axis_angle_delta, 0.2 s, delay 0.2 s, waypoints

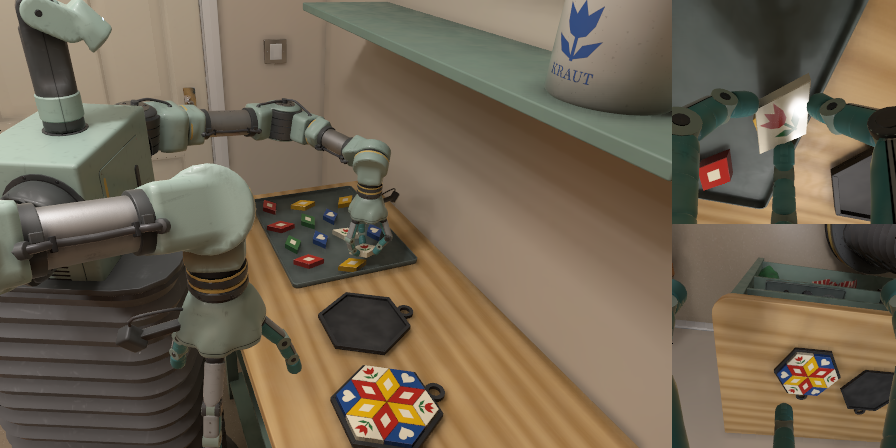R 355 -372 284, 0 0 -100, 0 100 0, 142, tips 0 -82 147, 71 41 147, -71 41 147. L 549 279 61, 1 0 -100, 95 -33 0, 41, tips 0 27 146, 26 -15 147, -24 -14 147. Base. Camera 468 -773 749, 0 86 -51, 100 2 4

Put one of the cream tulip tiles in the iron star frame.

right position: 0.0 -0.1 0.0
left position: -1.8 -10.0 0.0; rotation: 0.00 0.04 1.00 6.6; gripper: 2.7; thumb: 0.0 -0.5 -0.2; index: -0.9 0.5 -0.3; middle: 0.8 0.3 -0.3
base: 0.0 0.0 -0.1
